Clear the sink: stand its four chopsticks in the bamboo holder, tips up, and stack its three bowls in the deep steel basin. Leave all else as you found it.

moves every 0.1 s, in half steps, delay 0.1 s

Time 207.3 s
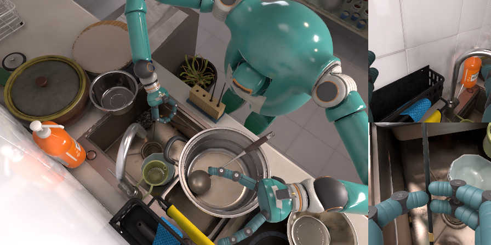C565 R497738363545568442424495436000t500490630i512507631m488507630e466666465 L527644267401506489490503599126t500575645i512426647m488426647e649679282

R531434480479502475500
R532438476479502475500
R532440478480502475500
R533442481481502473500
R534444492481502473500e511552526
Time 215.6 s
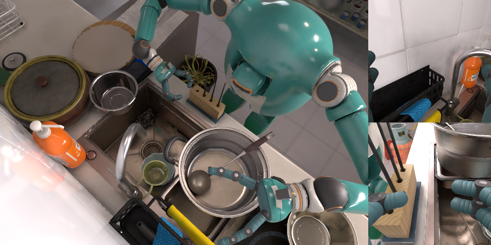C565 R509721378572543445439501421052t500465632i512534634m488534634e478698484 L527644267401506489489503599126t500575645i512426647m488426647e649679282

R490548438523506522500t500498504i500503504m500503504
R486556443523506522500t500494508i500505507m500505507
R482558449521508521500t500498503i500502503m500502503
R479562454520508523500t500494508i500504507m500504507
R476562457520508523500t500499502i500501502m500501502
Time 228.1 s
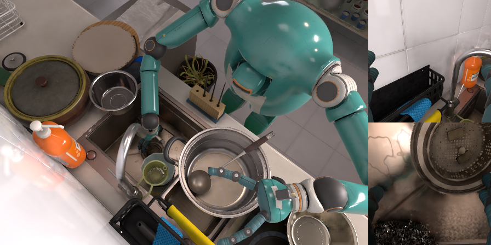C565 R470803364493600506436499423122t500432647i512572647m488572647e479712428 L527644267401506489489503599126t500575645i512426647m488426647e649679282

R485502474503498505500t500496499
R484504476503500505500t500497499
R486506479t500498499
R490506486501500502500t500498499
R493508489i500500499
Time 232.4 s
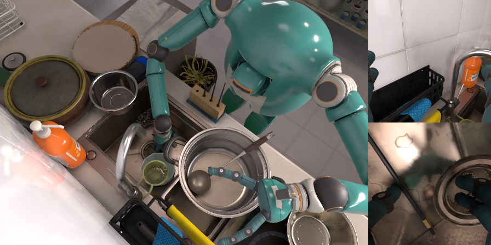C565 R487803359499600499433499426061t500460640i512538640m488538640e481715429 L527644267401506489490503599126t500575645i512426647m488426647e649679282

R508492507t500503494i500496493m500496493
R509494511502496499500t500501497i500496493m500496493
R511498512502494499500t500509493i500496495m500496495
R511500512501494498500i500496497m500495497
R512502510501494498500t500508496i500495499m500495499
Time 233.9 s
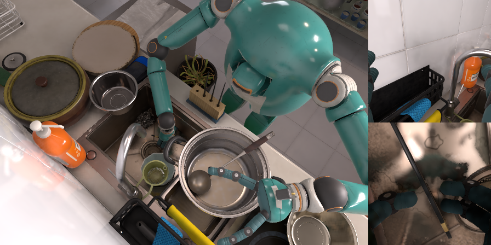C565 R492805364501600501439501421023t500478630i512518631m488518631e481716432 L527644267401506489490503599126t500575645i512426647m488426647e649679282

R500500500t500499500
Rt500501499i500498499m500498499
R500502500500492500500i500499500m500499500
R503502503500480500500t500503499i500498499m500498499
R505502504500472500500t500501500i500499500m500499500
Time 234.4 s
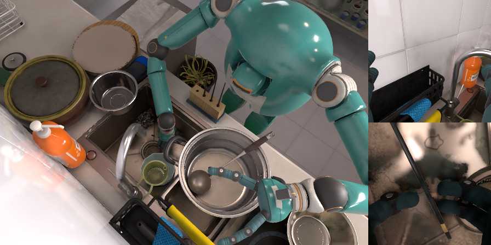C565 R492805364501600501442501418019t500480629i512516630m488516630e481716432 L527644267401506489490503599126t500575645i512426647m488426647e649679282

R506504502500466500500t500501500i500501500m500501500
R504506501500468500500t500501501
R503506503500472500500e497492495
R503508503500482500500
R502508501500492500500
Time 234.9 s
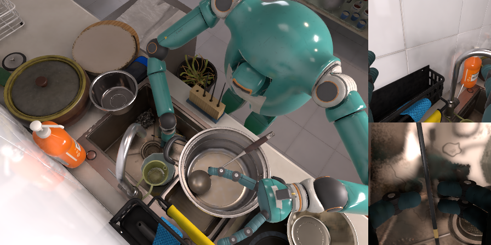C565 R493806365500600501467501406018t500482629i512517630m488517630e480715430 L527644267401506489490503599126t500575645i512426647m488426647e649678282

R502508501
hold
hold
hold
Rt500505500i500495500m500495500
hold
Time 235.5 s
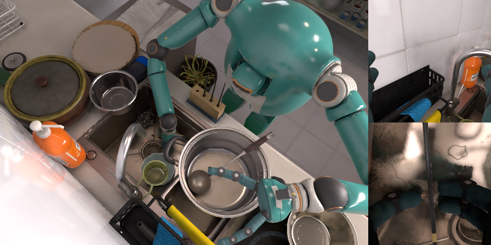C565 R493807365500600501468501405016t500483630i512516630m488516630e481715430 L527644267401506489490503599126t500575645i512426647m488426647e649679282

Rt500505500
Rt500504500i500495500m500495500
Ri500495500m500495500
Rt500503500i500495500m500495500
Rt500504500i500495500m500495500
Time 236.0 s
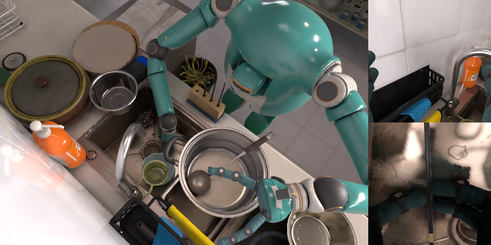C565 R493807365500600501468501405003t500489630i512509631m488509631e480715430 L527644267401506489490503599126t500575645i512426647m488426647e649679282

Rt500500499i500500499m500500499
R500502500t500502498i500499499m500499499
Rt500502497i500499498m500499498
Rt500503498i500497499m500497499
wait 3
R500492500
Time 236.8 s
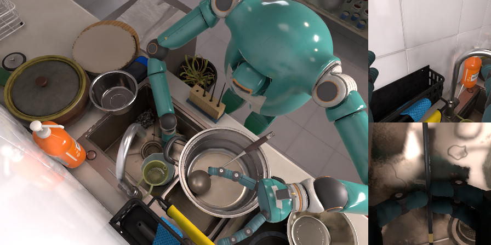C565 R493807365500600501468501405001t500490629i512508630m488508630e481715430 L527644267401506489490503599126t500575645i512426647m488426647e649679282

R500484500
R499480498
R497482497
R494478494
R494476494
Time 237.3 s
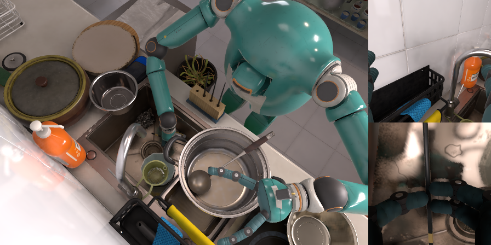C565 R493803365500600501468501405001t500490629i512508630m488508630e479713431 L527644267401506489490503599126t500575645i512426647m488426647e649679282

R495482496
hold
hold
hold
R501492498
R501480498499500498500
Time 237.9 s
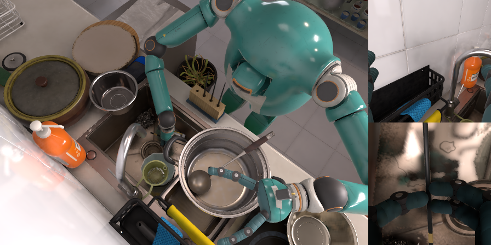C565 R492799364501600501468501405001t500490629i512508630m488508630e478712431 L527644267401506489490503599126t500575645i512426647m488426647e649679282

R495454494494504492500
R489430488492506485500
R488418486487508479500
R490420486485508474500
R491426489485508474500
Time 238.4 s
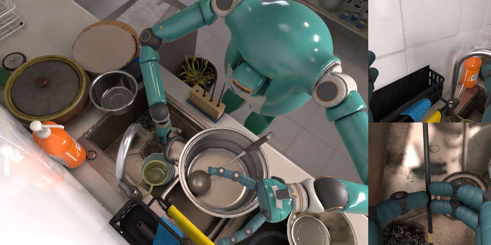C565 R490782361515599492463498407001t500490629i512508630m488508630e473705438 L527644267401506489490503599126t500575645i512426647m488426647e649679282

R493426489485508474500e483472535
R497428495485510474500e484474539
R500430500483510474500e489480543
R505432506483508474500
R505430510483506474500
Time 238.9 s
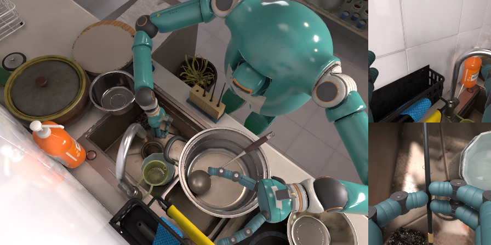C565 R490763360536590475454494411001t500490629i512508630m488508630e469699448 L527644267401506489490503599126t500575645i512426647m488426647e649678282

R510432516483506474500
R512432516483508474500
R515434519483508474500
R516434522481506473500
R518434524480506475500
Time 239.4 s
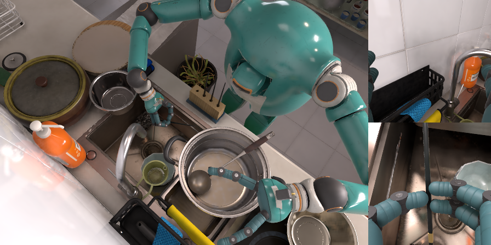C565 R494744364553574458447491416001t500490629i512508630m488508630e470696463 L527644267401506489490503599126t500575645i512426647m488426647e649679282

R519436527482506476500
R521438527483506474500
R523438528483506474500
R524440530483506474500e518490558
R525442535483506474500
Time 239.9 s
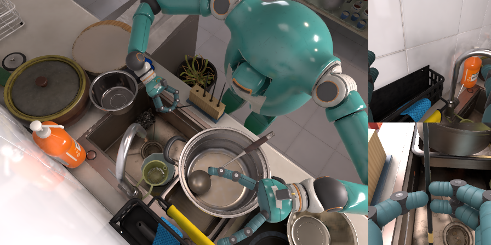C565 R501725372566550443439491421001t500490629i512508630m488508630e474694478 L527644267401506489490503599126t500575645i512426647m488426647e649679282

R526444539481506473500
R527448542481506473500
R528450544483506474500
R530454547483506474500e543516559
R531460549483504474500e555540559
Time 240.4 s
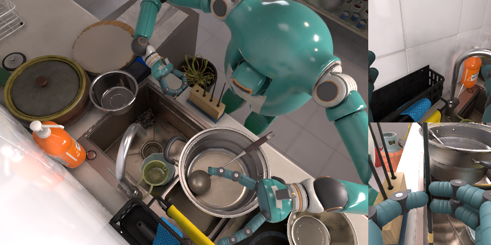C565 R508712382570526434433493426001t500490629i512508630m488508630e483694494 L527644267401506489490503599126t500575645i512426647m488426647e649679282

R530464551482504476500e566556552
R532468547484504478500e570558544
R531478543486504479500e570558536
R534486533487502481500e566558524
R535492523488502484500e562556515
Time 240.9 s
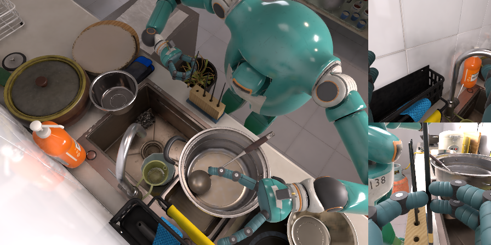C565 R516704394570502429429496430001t500490629i512507630m488508630e501709506 L527644267401506489490503599126t500575645i512426647m488426647e649679282

R531500507493502489500t500502500i500498499m500497499e543540505
R526506497495500494500
R515508492
R508506494
R503502497t500504498i500498499m500497498
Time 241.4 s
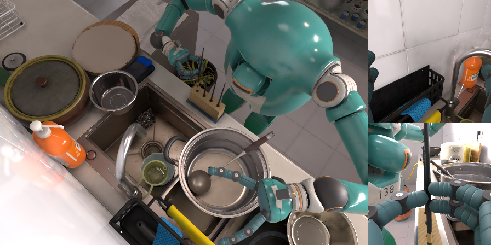C565 R522705394570495429428497430000t500489630i512507630m488507630e507715506 L527644267401506489490503599126t500575645i512426647m488426647e649679282

hold
hold
hold
R501506498498500501500
R503512497
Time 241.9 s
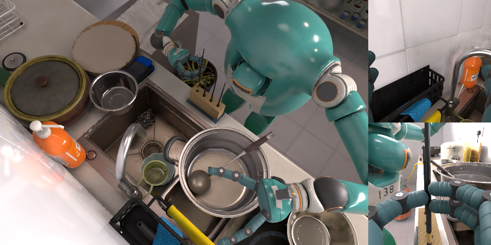C565 R522705394570495429428497430000t500489631i512507630m488507630e507716506 L527644267401506489490503599126t500575645i512426647m488426647e649679282

R503514497497500503500
R502514499497500503500
R502514499
R501516498
R501516498
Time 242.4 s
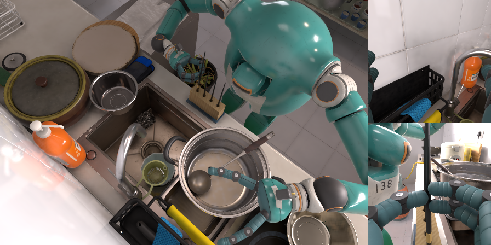C565 R523709393570495429429494430000t500489631i512507630m488507630e509718505 L527644267401506489490503599126t500575645i512426647m488426647e649679282

R501516498
R502516501
R500514500t500504497m500498500
hold
hold
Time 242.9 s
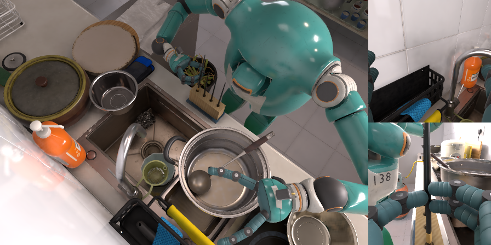C565 R523713393570495429429494430000t500489631i512507630m488507630e510720505 L527644267401506489490503599126t500575645i512426647m488426647e649679282

hold
R500516500
R500536500
R500550500
R500554500
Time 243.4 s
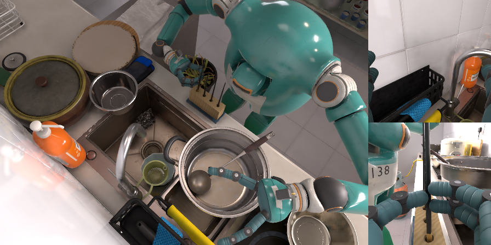C565 R523719393570495429429494430000t500490630i512507630m488507631e512722504 L527644267401506489490503599126t500575645i512426647m488426647e649679282

R500542500
R500526500
hold
Ri500499500
hold
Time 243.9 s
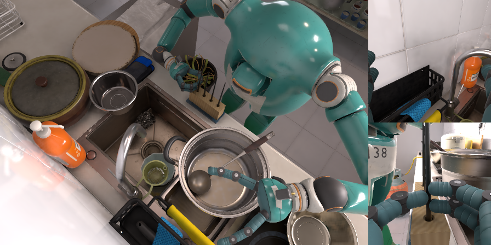C565 R523726393570495429429494430000t500490630i512507630m488507631e514724503 L527644267401506489490503599126t500575645i512426647m488426647e649679282

hold
Rt500502498m500499499
Rt500500501i500499500m500499500
Rt500498500i500501500m500502500
Rt500497500i500503500m500503500
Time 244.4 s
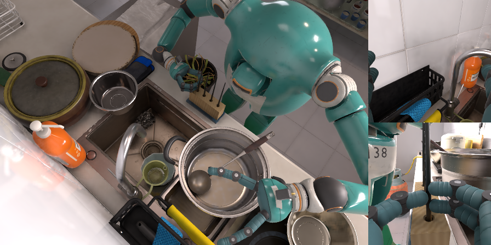C565 R523726393570495429429494430001t500489631i512507630m488507631e514724503 L527644267401506489490503599126t500575645i512426647m488426647e649679282

Rt500495500i500505500m500505500
Rt500490500i500512500m500512500
hold
Rt500494499
Rt500498499
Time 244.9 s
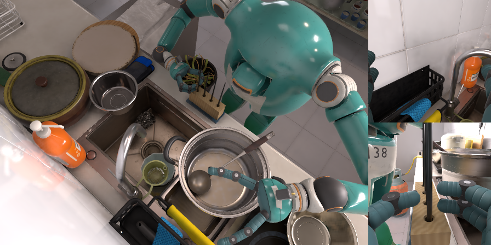C565 R523726393570495429429494430022t500479630i512518630m488518631e514724503 L527644267401506489490503599126t500575645i512426647m488426647e649679282

hold
hold
hold
R494500506t500498500i500503500m500502500
R485502514
R476500524t500496500i500505500m500505500
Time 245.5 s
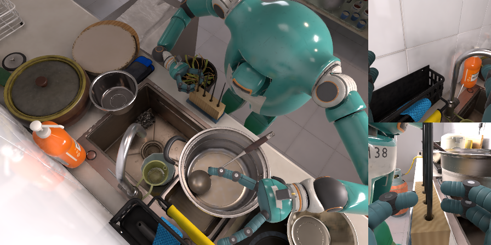C565 R522726395570495429429494430026t500477630i512521630m488521631e514724504 L527644267401506489490503599126t500575645i512426647m488426647e649679282

R469498532e497480516
R465492538t500496500i500504500m500504500e494476519
R463484539e494476519
R467482534t500496500i500504500m500503500e495480515
R470484529m500503500e496482511
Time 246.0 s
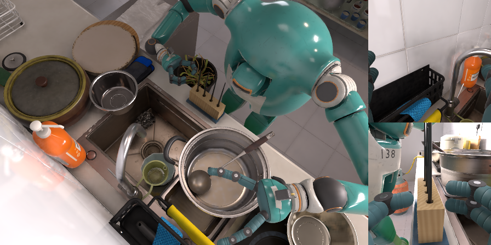C565 R513723404570495429428494430036t500473629i512526630m488526631e513718508 L527644267401506489490503599126t500575645i512426647m488426647e649679282

R481492519i500502500e498490506
R491498508e499496502
hold
hold
hold
Rt500498502i500502502m500502502
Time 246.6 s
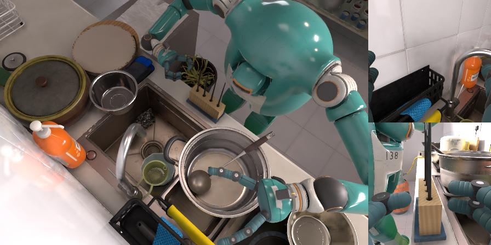C565 R510722407570495429429494430040t500471629i512528630m488528631e512717509 L527644267401506489490503599126t500575645i512426647m488426647e649679282

Rt500489511i500511511m500511510
Rt500473517i500528517m500528516
Rt500466514i500535514m500535514
Rt500469507i500530507m500530507
Rt500479500
Rt500488499i500511499m500511499
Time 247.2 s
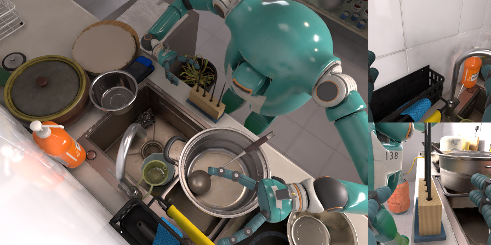C565 R510722407570495429429494430116t500433647i512566648m488566648e512717509 L527644267401506489490503599126t500575645i512426647m488426647e649679282

Rm500506499
Rt500498499
R498496501498500501500t500502500i500499500m500498500
R496492501496498505500t500506502i500495502m500495502
R491488495494494513500t500505500i500495500m500495500
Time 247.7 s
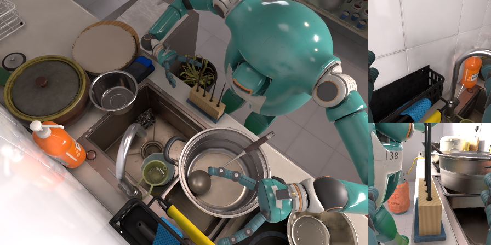C565 R510721407570495429429493430126t500426646i512573647m488572647e512717509 L527644267401506489490503599126t500575645i512426647m488426647e649679282

R486488490490488520500t500503499
R484490485486484525500t500501499i500498499m500498499
R483494480485484529500t500502499i500497499m500498499
R484498476484484531500t500503500m500496500
R487500475484484531500t500504500i500496500m500496500
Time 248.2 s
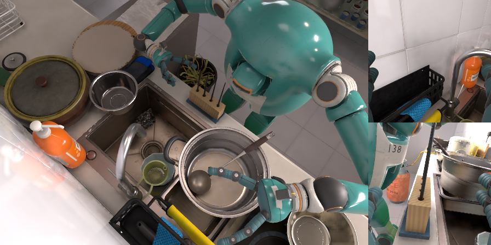C565 R506719403578503438441471424118t500432646i512567647m488567647e502718500 L527644267401506489489503599126t500575645i512426647m488426647e649678282

R489500476484484531500t500503500i500496500m500496500
R489500476485482529500t500503500i500496500m500496500
R491502474487482529500i500496500m500496500
R491502474487482529500t500503500i500496500m500496500
R491502474485482529500t500508500i500496500m500496500
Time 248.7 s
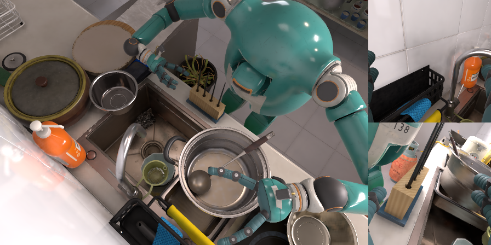C565 R504719397585518450466447422107t500437646i512561647m488561647e492719488 L527644267401506489489503599126t500575645i512426647m488426647e649678282

R494502473485482529500t500503500i500496500m500496500
R496502472485482529500t500508500i500496500m500496500
R497500470487480529500t500501500i500496500m500496500
R497502470487478529500t500508500i500495500m500496500
R499502470487478529500t500501500i500495500m500496500
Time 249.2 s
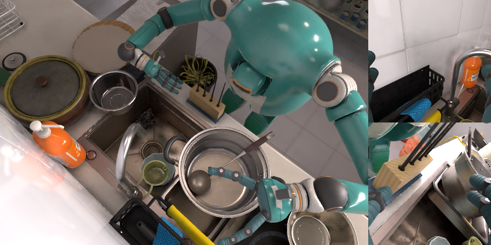C565 R502720389586535462496431427094t500444646i512555647m488555647e485717475 L527644267401506489489503599126t500575645i512426647m488426647e649678282

R501504471487480528500t500508500i500495500m500495500
R501504469487478528500i500495500m500495500
R501506469487478528500t500508499i500495500m500495500
R501506469489478528500i500495500m500495500
R501508469492476527500t500506500i500495500m500495500e479480454
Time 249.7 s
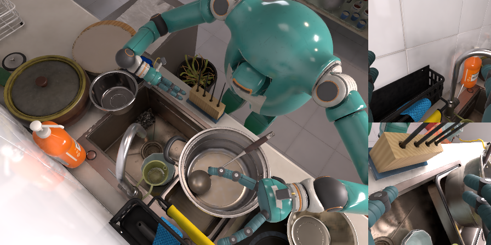C565 R502722381581553474529427439078t500453646i512548647m488548647e479715462 L527644267401506489489503599126t500575645i512426647m488426647e649678282

R501510471492476527500t500499500i500495500m500495500e472466460
R500514473492476527500t500506500i500495500m500495500e473464465
R497518474492474527500t500501500i500495500m500495500e478470462
R495520475494474527500t500504500i500495500m500495500e483472461
R494522477494474527500t500505500i500495500m500495500e481464467
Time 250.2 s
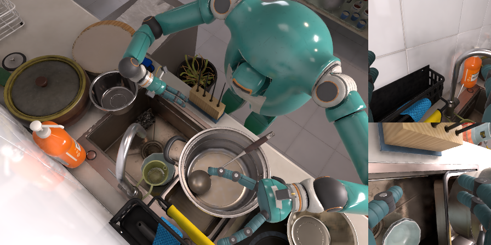C565 R502726374570571488560434455067t500458646i512541647m488542647e473707451 L527644267401506489489503599126t500575645i512426647m488426647e649679282

R493524481496474528500i500495500m500495500e484464470
R490528484496474526500t500505500i500495500m500495500e491476468
R488530486496474526500t500505500i500495500m500495500e495486467
R485534487498474527500t500505500i500495500m500495500e492478472
R485534489498474527500t500505500i500495500m500495500e491472474
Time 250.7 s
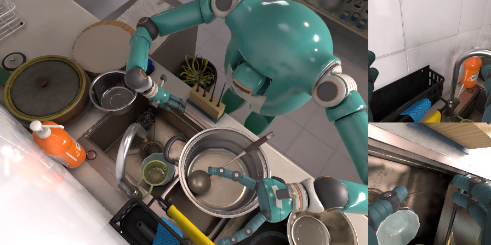C565 R499734370551586500583450474053t500465646i512535647m488535647e470700442 L527644267401506489489503599126t500575645i512426647m488426647e649679282

R481534492498474527500t500505500i500495500m500495500e495478475
R481536494500474527500t500505500i500495500m500495500
R480536496500474527500t500505500i500495500m500495500
R480536496501472525500t500505500i500495500m500495500
R478536497501470523500t500505500i500495500m500495500
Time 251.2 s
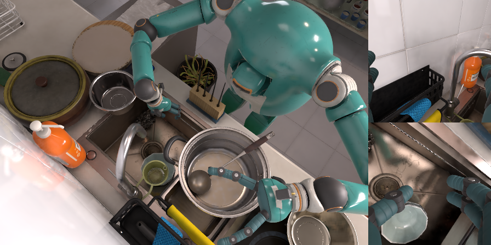C565 R493743368528596510596473497039t500472646i512528647m488528647e470697436 L527644267401506489489503599126t500575645i512426647m488426647e649679282

R477538499501470523500t500505500i500495500m500495500
R477540501504470522500t500505500i500495500m500495500
R478540504506470521500t500505500i500495500m500495500
R477540506507468519500t500505500i500495500m500495500
R477542506510468516500t500505500i500495500m500495500
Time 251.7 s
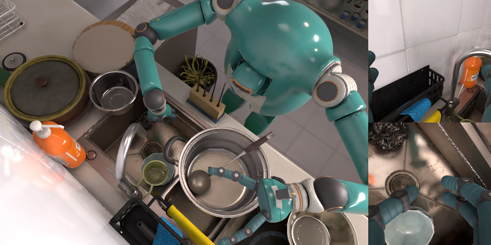C565 R486754369504598518597492524025t500479646i512521647m488521647e471697432 L527644267401506489489503599126t500575645i512426647m488426647e649679282

R479544508512468514500t500505500i500495500m500495500
R480544511513466512500t500505500i500495500m500495500
R480542511514466510500t500505500i500495500m500495500
R482542511514468509500t500505500i500495500m500494500
R483544514514468509500t500505500i500495500m500494500
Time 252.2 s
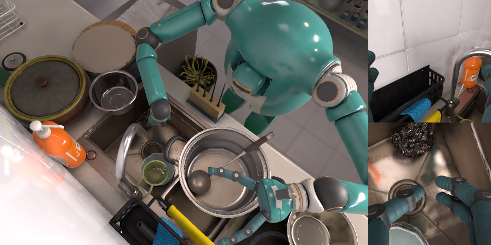C565 R480765372486595528585497552010t500486646i512514647m488514647e472699427 L527644267401506489489503599126t500575645i512426647m488426647e649679282

R483546516514466509500t500505500i500495500m500494500
R482546518514466509500t500505500i500494500m500494500
R480548519514466509500t500505500i500494500m500494500
R479550521514468509500t500502499i500498499m500498499
R479548521513470506500t500505498i500496498m500495498
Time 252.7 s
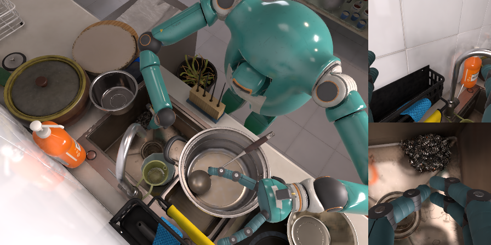C565 R474779377467588534563494577000t500494646i512506647m488505647e474702425 L527644267401506489489503599126t500575645i512426647m488426647e649679282

R478542523509476505500t500506498i500496498m500495498
R480534519505482504500i500496499
R482526518503490503500t500502499i500498499m500498499
R486518512501496502500i500498500m500498499
R491512508t500502499
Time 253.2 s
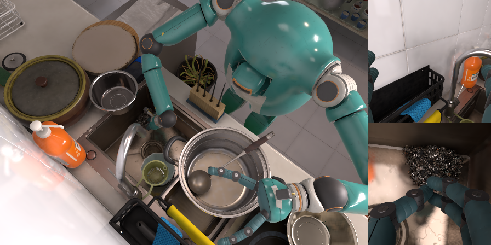C565 R469787382460585534552491585000t500495645i512505646m488504646e475704427 L527644267401506489490503599126t500575645i512426647m488426647e649679282

R497506503
R498502501i500498499
hold
R500500500
hold
